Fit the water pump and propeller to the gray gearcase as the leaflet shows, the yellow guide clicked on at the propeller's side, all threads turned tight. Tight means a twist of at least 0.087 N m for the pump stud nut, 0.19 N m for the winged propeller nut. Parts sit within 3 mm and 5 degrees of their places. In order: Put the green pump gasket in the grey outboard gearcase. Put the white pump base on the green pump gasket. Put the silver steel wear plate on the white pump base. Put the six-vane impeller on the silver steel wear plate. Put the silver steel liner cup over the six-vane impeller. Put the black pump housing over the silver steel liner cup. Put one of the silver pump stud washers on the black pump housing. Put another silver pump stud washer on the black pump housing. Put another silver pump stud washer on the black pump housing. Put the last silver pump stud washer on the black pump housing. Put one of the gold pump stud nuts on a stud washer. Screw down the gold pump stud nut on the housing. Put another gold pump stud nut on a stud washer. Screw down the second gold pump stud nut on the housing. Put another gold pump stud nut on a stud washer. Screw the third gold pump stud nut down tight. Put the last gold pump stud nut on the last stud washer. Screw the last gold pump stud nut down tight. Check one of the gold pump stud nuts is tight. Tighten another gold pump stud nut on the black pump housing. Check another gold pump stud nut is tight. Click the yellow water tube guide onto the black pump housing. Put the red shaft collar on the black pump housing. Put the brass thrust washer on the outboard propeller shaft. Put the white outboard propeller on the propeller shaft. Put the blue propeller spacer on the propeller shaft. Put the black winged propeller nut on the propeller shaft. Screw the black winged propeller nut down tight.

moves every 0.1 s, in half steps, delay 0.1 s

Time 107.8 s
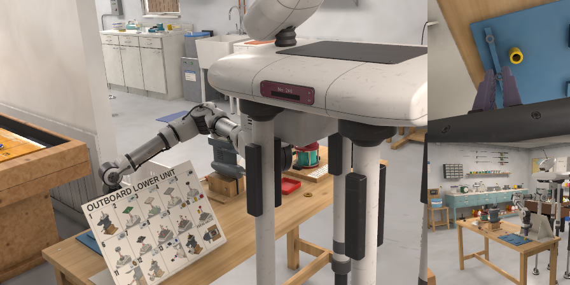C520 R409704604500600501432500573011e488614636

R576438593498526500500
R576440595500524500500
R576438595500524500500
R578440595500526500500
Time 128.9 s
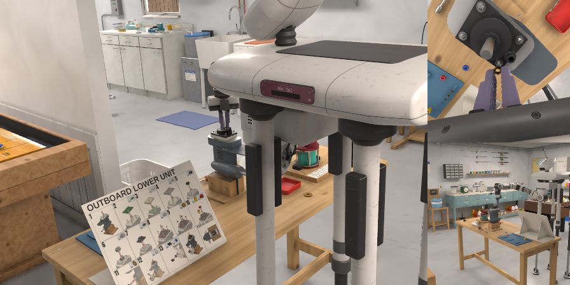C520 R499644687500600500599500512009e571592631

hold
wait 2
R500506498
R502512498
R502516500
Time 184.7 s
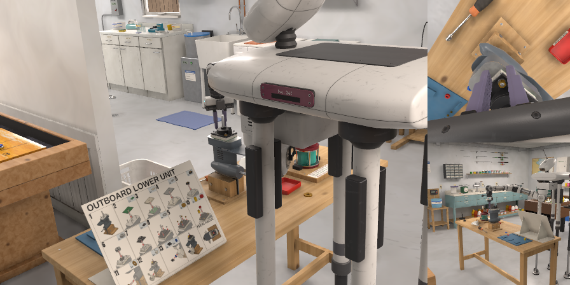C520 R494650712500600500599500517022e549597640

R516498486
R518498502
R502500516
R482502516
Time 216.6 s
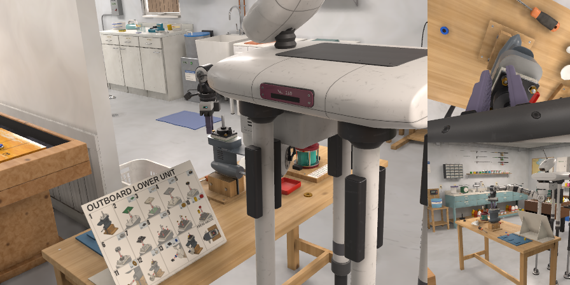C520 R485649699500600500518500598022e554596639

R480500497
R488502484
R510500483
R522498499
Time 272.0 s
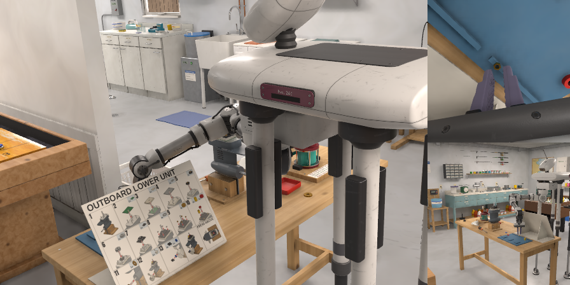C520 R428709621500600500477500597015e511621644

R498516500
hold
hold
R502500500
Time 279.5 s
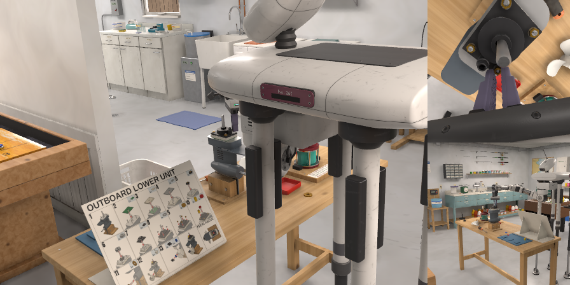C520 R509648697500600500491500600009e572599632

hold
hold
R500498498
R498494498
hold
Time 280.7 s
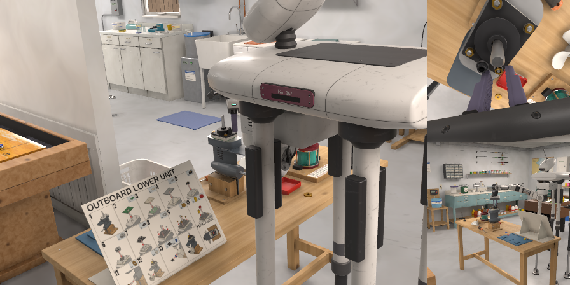C520 R509648697501600500497500600022e572598632

hold
R507504507500492500500
R518510518500476500500
R514512520500474500500
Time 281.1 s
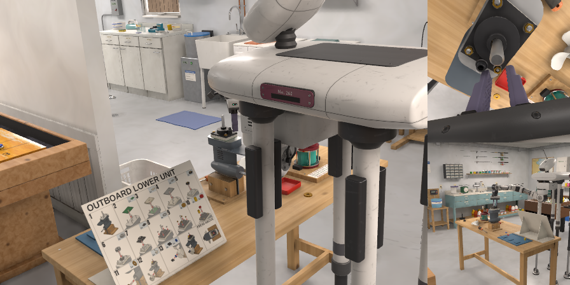C520 R510648698500600500493500600022e572598632

R489508511500484500500
R481502493
R491500479
R506500487
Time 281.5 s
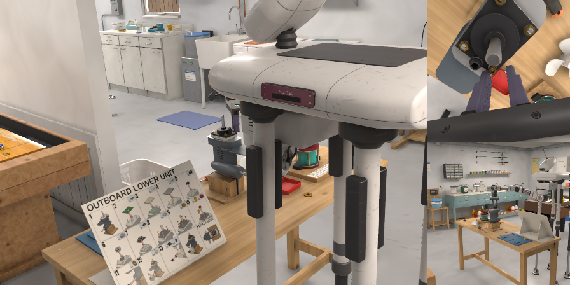C520 R509649698501600500482500598022e571599633

R519500509
R507498521
R482500512
R477500493
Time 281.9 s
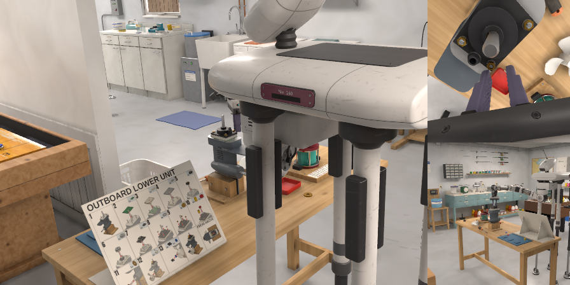C520 R511649700500600500483500598022e572599632

R491500479500500502500
R506500487
R519500511
R508500519
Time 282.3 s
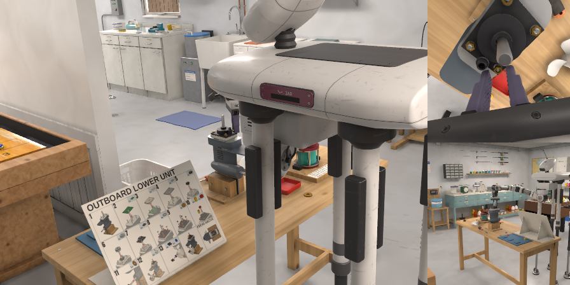C520 R510649697500600500483500598022e573599632

R484502512
R479502493
R491500479
R508500487
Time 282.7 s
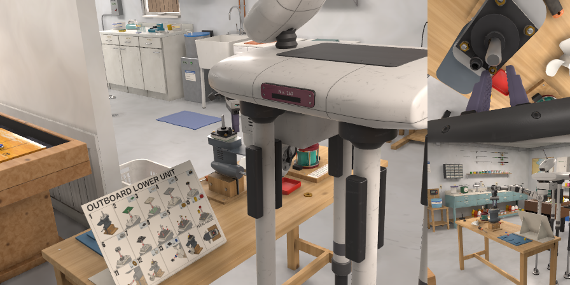C520 R509649698500600500483501598022e571599633

R519500511
R507500521
R482502512
R479500493
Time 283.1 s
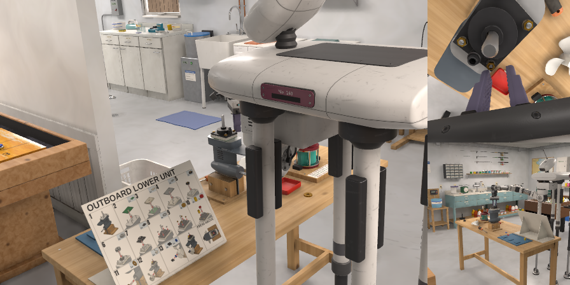C520 R511649700500600500483500599022e572600632

R491500479
R506500487
R517500508
R508500519
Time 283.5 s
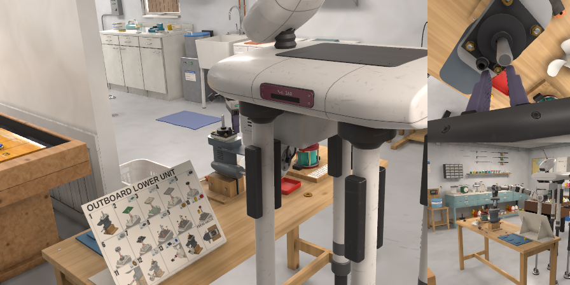C520 R510649697500600500483500598022e573599632

R482500512
R478500495
R490500481
R508500487
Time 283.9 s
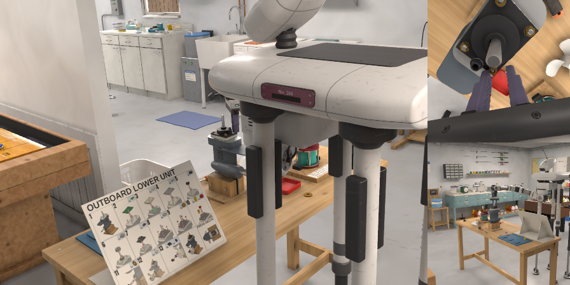C520 R509649698500600500483501598022e571599633

R519500509
R508498519
R484500512
R479502493
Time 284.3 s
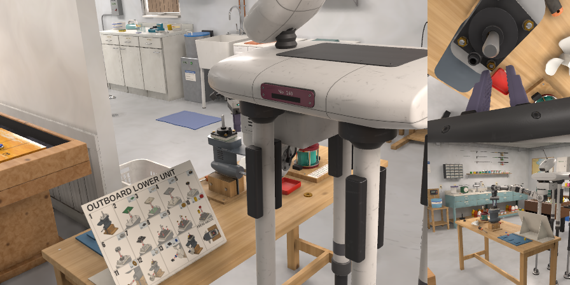C520 R511649700500600500483500599022e572599632

R491502479
R508500487
R519500511
R507500521
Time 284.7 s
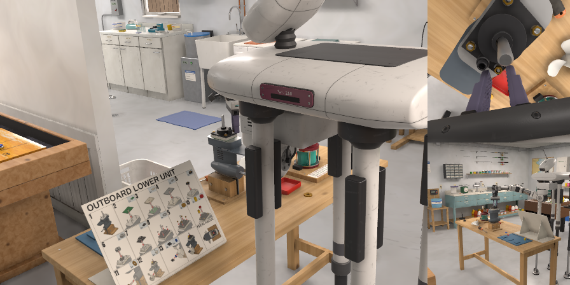C520 R510649697500600500483500599022e573599632

R482502512
R478500497
R490500487
R502500486
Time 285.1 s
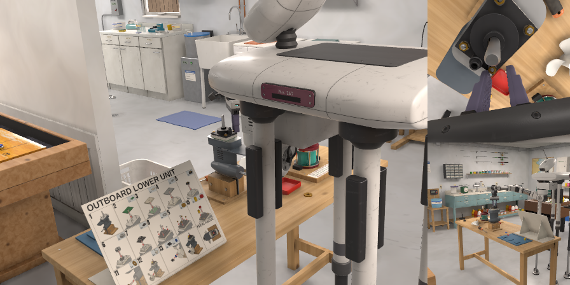C520 R509649699500600499483501598022e571599633

hold
hold
hold
hold
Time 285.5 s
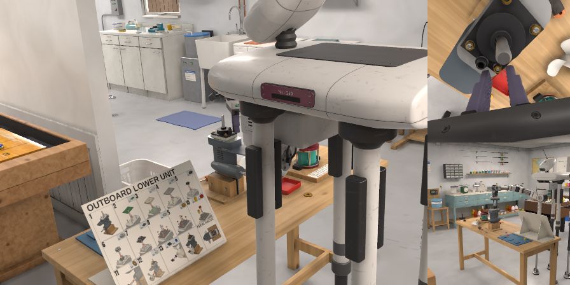C520 R510649697500600500483500599022e573599632

R507500511
R512500518
R496500514
R478500501
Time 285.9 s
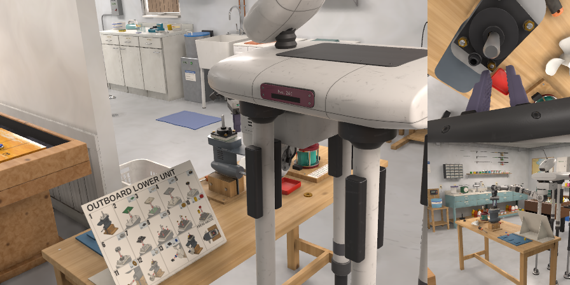C520 R511649700500600500483500599022e572600632

R486500486
R497500479
R515500496
R516498516
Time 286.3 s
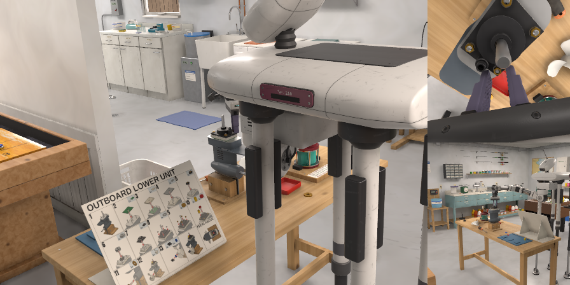C520 R510650697500600500483500598022e572599632

R496500518
R477502505
R486500486
R499500480
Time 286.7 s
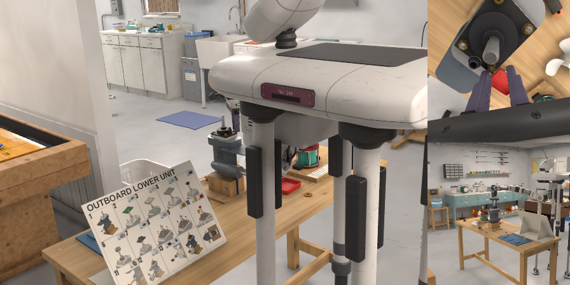C520 R509649699500600499483501599023e571599633

R516500498
R516500518
R496500518
R477502503
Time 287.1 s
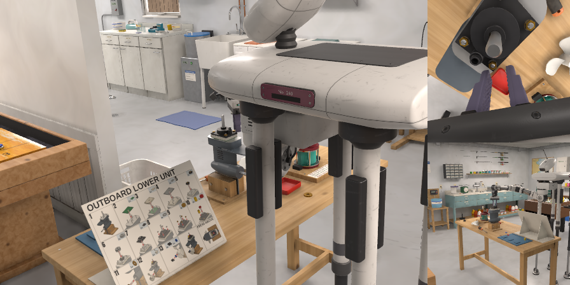C520 R511649699500600500483500599022e573599632

R486500486
R499500480
R516500498
R516500518
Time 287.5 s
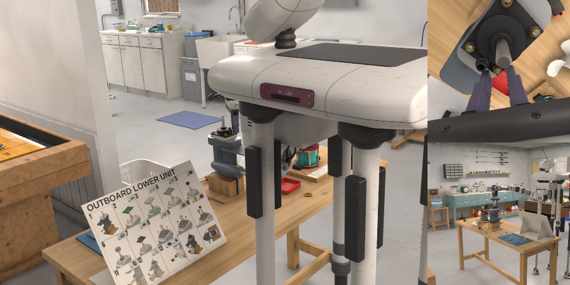C520 R510649697500600500483500598022e573599632

R494500517
R475502503
R486500484
R499500480
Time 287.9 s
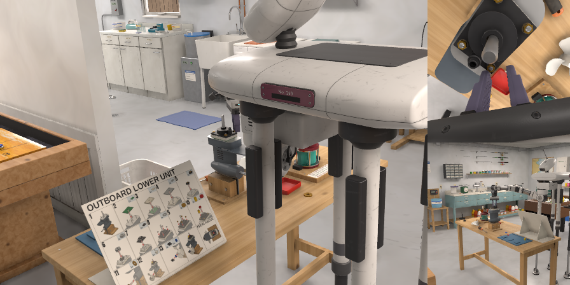C520 R510649699501600499483501599023e571599633

R516500498
R516500518
R496500518
R477502503
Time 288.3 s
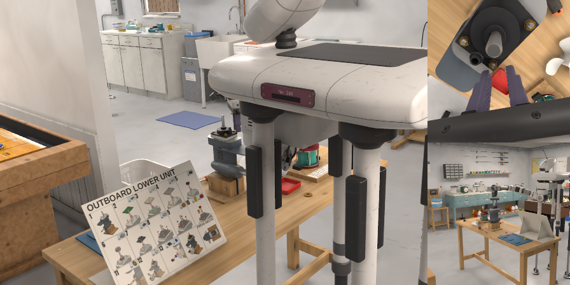C520 R511649699500600500483500599022e573599632

R486500486
R497500479
R514500498
R516500518
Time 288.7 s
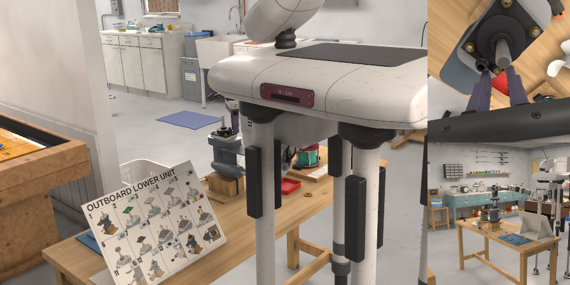C520 R510649697500600500483500598022e573599632

R496500518
R477502503
R486500484
R497500479
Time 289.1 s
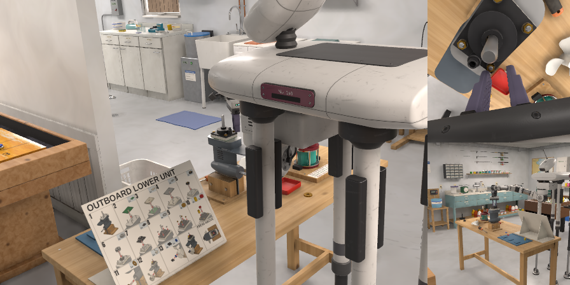C520 R510649699501600499483501599023e571600633

R514500498
R516498518
R496500518
R477502503
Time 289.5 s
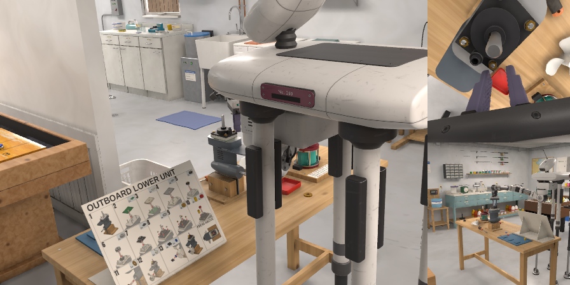C520 R511649700500600500483500599022e573599632

R486500484
R499500480
R516502498
R516500518
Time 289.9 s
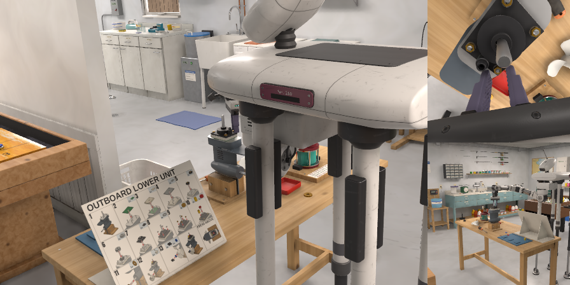C520 R510649697500600500483500598022e573599632

R494500517
R475500503
R485500490
R496500485
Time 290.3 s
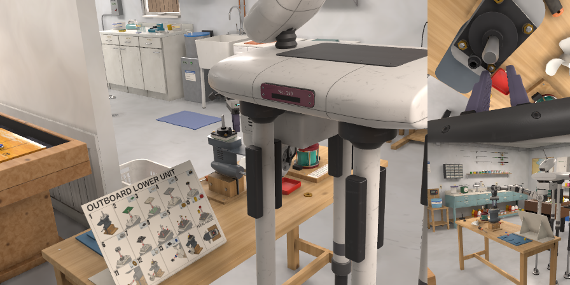C520 R509649699501600499483501599023e571599633

R509502491
R507500495
hold
hold
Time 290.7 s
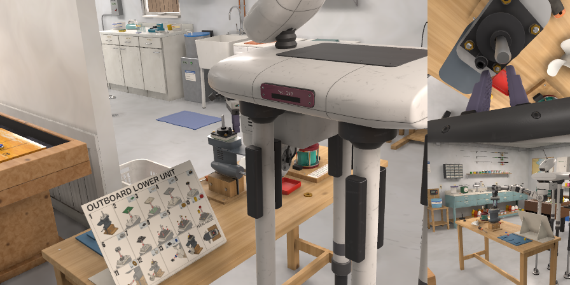C520 R510649697500600500483500599022e573599632

R507500511
R510500519
R494500513
R478500499
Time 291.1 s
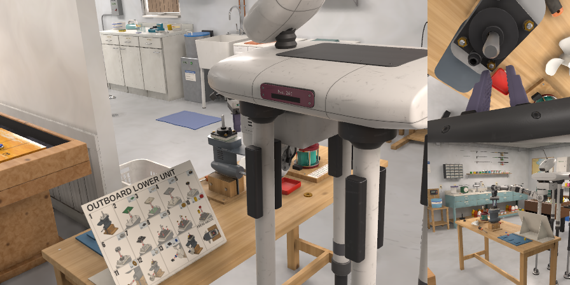C520 R511649700500600500483500599022e572600632

R486500484
R499500480
R516500498
R516498518
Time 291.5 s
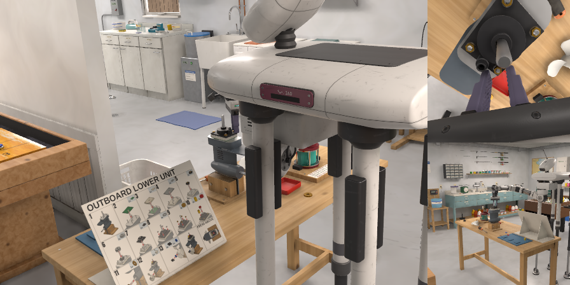C520 R510649697500600500483500598022e573599632

R494500517
R475502503
R486500486
R499500480
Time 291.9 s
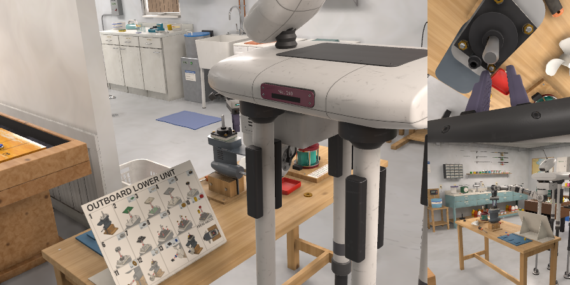C520 R509649699501600499483501599023e571599633

R516502498
R516500518
R496500518
R477500503
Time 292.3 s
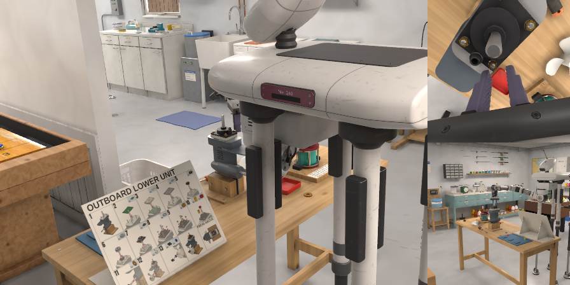C520 R511649700500600500483500599022e573600632

R486500484
R499500480
R516502498
R516500518
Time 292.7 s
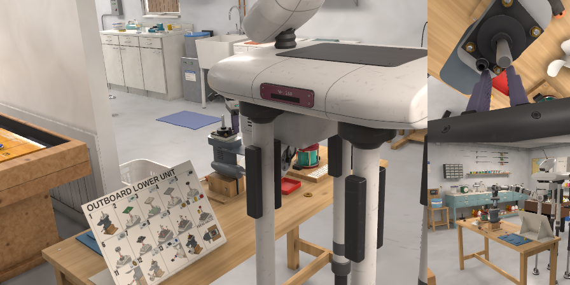C520 R510649697500600500483500598022e573599632

R494500517
R475500503
R486500486
R499500480
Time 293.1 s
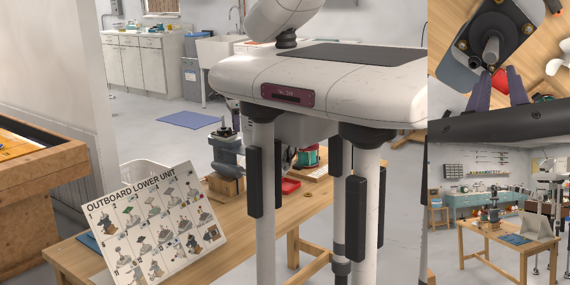C520 R509649699501600499483501599023e571600633

R516500498
R516498518
R496500518
R477502503
